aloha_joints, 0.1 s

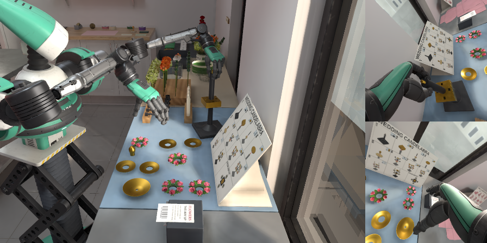R joints 114 20 -87 110 -106 93 -91, 429 49 293, 0 0 -100, 100 0 0, 96, tips 15 -12 123, 21 106 124, 4 106 125, -13 107 122, -28 104 102. L joints 113 70 -93 52 118 -82 -55, 527 532 298, 3 -2 -100, -78 62 -4, 19, tips 15 -30 124, 24 -64 126, 7 -63 125, -10 -42 56, -22 -41 51. Torso joints 294. Base. Camera 835 -761 743, -30 84 -46, 94 34 1
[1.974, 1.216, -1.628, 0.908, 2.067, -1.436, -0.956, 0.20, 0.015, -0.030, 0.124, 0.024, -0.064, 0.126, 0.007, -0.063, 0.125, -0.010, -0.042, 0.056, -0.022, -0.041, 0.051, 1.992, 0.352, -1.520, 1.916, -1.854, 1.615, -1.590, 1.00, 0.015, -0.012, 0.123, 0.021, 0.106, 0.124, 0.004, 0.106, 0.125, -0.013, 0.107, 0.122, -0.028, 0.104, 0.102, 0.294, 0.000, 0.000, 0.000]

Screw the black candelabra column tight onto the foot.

[1.947, 1.123, -1.602, 0.732, 2.120, -1.567, -1.150, 0.04, 0.015, -0.040, 0.121, 0.022, -0.056, 0.123, 0.007, -0.056, 0.122, -0.010, -0.043, 0.056, -0.021, -0.041, 0.051, 1.993, 0.352, -1.519, 1.920, -1.853, 1.617, -1.587, 1.00, 0.015, -0.012, 0.123, 0.021, 0.106, 0.124, 0.004, 0.106, 0.125, -0.013, 0.107, 0.122, -0.028, 0.104, 0.102, 0.294, 0.000, 0.000, 0.000]
